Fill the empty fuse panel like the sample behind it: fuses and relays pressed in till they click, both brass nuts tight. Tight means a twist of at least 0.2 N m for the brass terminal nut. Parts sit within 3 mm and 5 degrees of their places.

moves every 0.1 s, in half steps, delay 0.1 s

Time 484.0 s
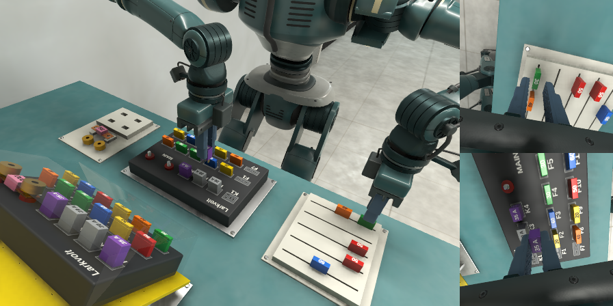C537 R497592365501600502554498584015e446523421 L575605342500600500446500416022e645537370

R558514427
R542524447
R522534471
R504530489
hold
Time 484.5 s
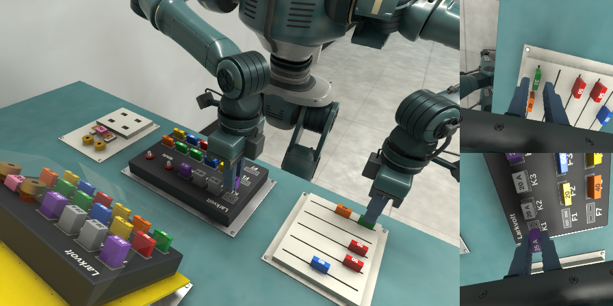C537 R509598352501600501554499584015e466528411 L575605342500600500446500416022e645537370

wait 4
R498500500
hold
R498500500
hold
hold
R500508500 L500514500
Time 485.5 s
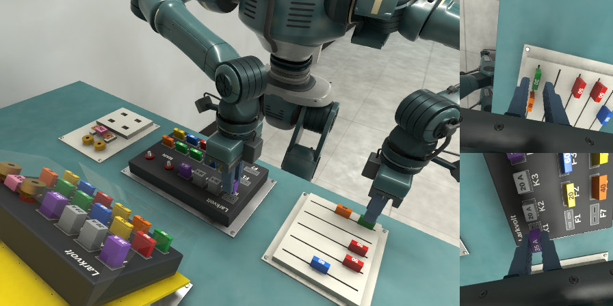C537 R509599351501600501554499584015e466529411 L575605342500600500446500416022e645537370

R500516500 L500528500
R500522500 L498530500
R500524500 L500524500500500500478
R500528500 L500514498
R500542500 L499506496
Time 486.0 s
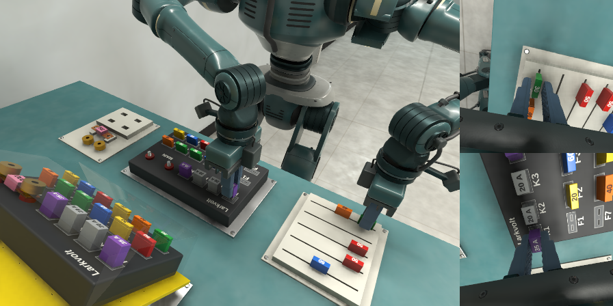C537 R509602351501600500554499584015e466531411 L575610342500600500446500416013e645539369

R500546500
hold
R500532500
R500520500 L500502498
R500516500
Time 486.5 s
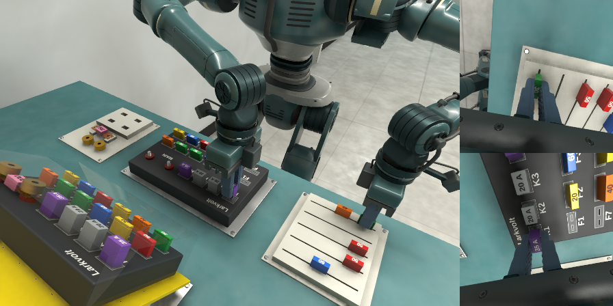C537 R509602351501600500554499584015e467531411 L575611342500600500446500416008e644539369

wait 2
R500506500
R500496500
R502494500
R502498498
R502508498
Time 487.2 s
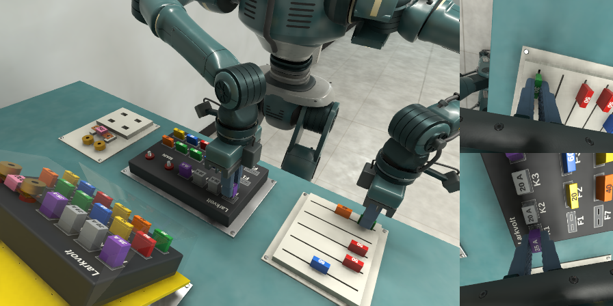C537 R509602351501600501554499584015e466531411 L575611342500600500446500416008e645539369

R500514500
R500510500
hold
hold
R500506500500500500510
R500506500500500500509
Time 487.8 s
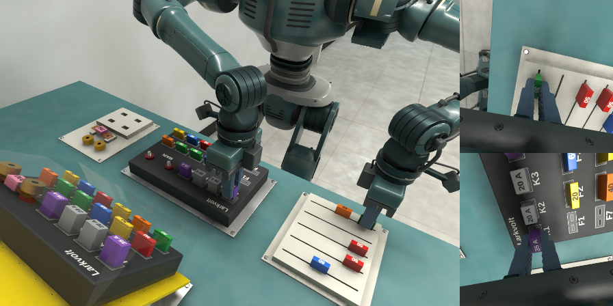C537 R509603351501600501554499584015e467532410 L575611342500600500446500416008e645539369

hold
R500502500
R500492500
R498476500
R498468500
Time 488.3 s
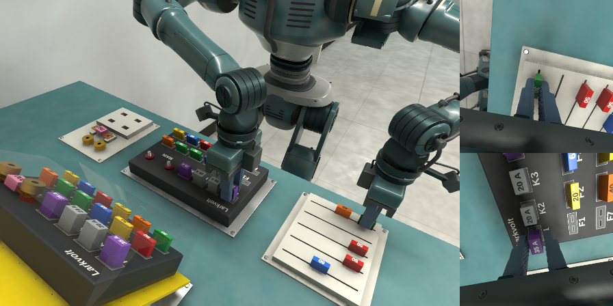C537 R509603351501600501554499584024e467532410 L575611342500600500446500416008e645539369

R500470500
R500482500
R498492500
hold
R500500500
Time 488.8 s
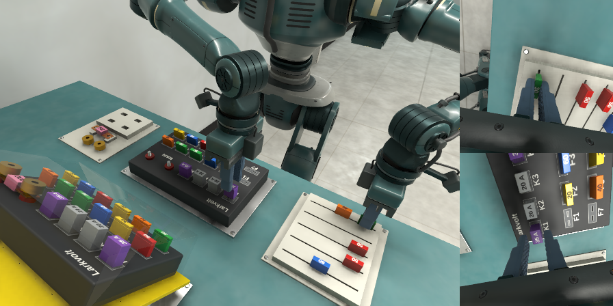C537 R509597351501600501554499584024e466528411 L575611342500600500446500416008e645539369

R500500500500500500477
hold
hold
hold
hold
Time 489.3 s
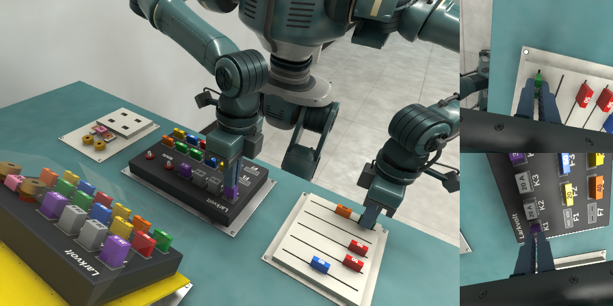C537 R509597351501600501554499584000e466528411 L575611342500600500446500416008e645539369

hold
R500506500
R500514500
R500524500
R500534498
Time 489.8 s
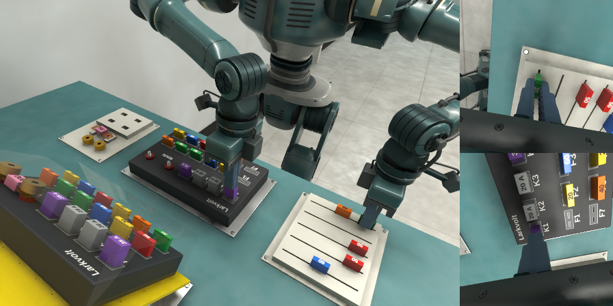C537 R509598351501600501554499584000e466529411 L575611342500600500446500416008e645539369

R500540498
R502538500
R500524500
R500512500
R500506500
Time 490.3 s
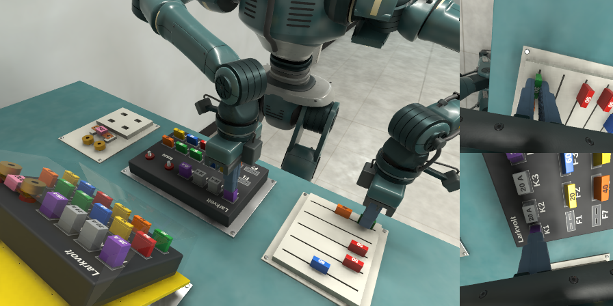C537 R509600351501600501554499584000e466530411 L575611342500600500446500416008e644539369

hold
hold
R484492511500500500532
R465480524 L500498498
R440482540500502500500 L500472500
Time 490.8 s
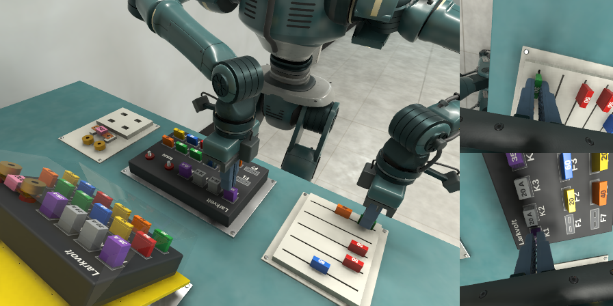C537 R506599353500600501554499584009e464530411 L575611342500600500446500416008e645539369

R423494555 L498442502
R413500563500502500500 L484420509
R411500563 L466416518
R411500561502504500500 L439444533e462514466
R413502561 L416480547e438530452
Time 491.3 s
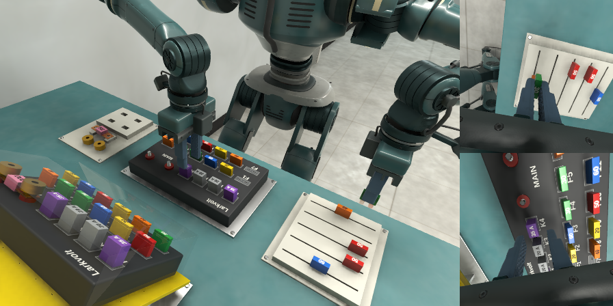C537 R485597368500600500555500583032e442526424 L570593344499600499446499416008e644537368

R413502561 L405498551e420544448
R413502563500502500500 L403502553
R413500563500504500500 L402502555
R413500561 L405502553
R411500561502502500500 L403500553
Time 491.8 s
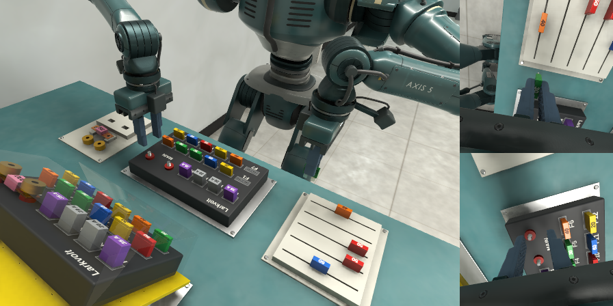C537 R461597385501600500558500582032e425524445 L544592359500600500446500416008e622548356

R413500561502504500500e468494582 L403502553
R413500561e474494583 L412510549e399522487
R413500563e478500587 L425520541
R413502563502502500500e485500583 L452530526
R416506559502504500500 L482536511
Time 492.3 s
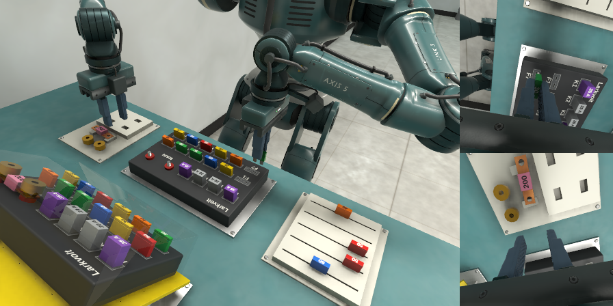C537 R437597402501600500559499580032e416523469 L521595372500600499446500416008e594555351

R432528546500504500500 L498524502
R453548532
R476554518
R493540505
R500520498
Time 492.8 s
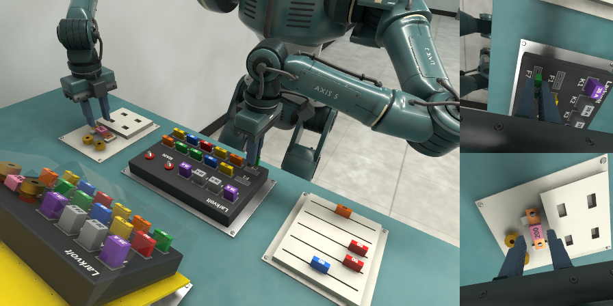C537 R424607411501600500561499579032e415527481 L520599372500600499446499416008e592558352

R500508498500502500500
hold
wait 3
R502498500
hold
hold
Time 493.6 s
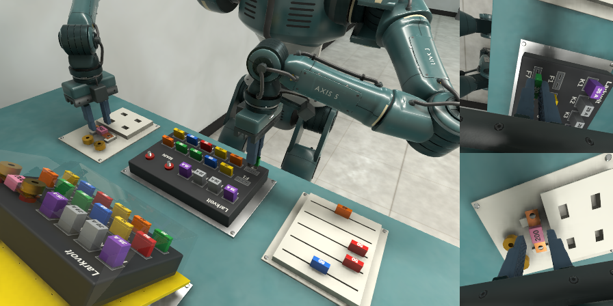C537 R424609411501600500562499579032e415528481 L520599372500600499446499416008e592558352

hold
R500514500 L500508500
R502526500500500500468 L500518502
R502522500 L500522502
R500508500 L500524500
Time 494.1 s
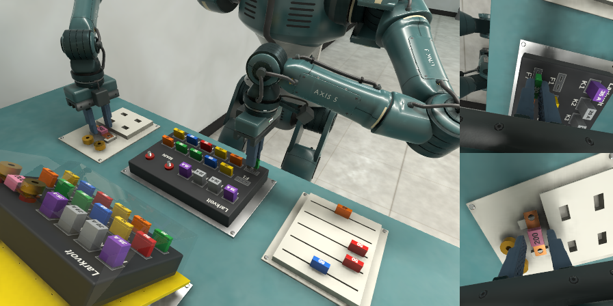C537 R424612411501600501562499579027e415529480 L520601372500600499446499416008e592559352

L500526500
L500532500
R498502498 L500528500500500500500
hold
L500510500
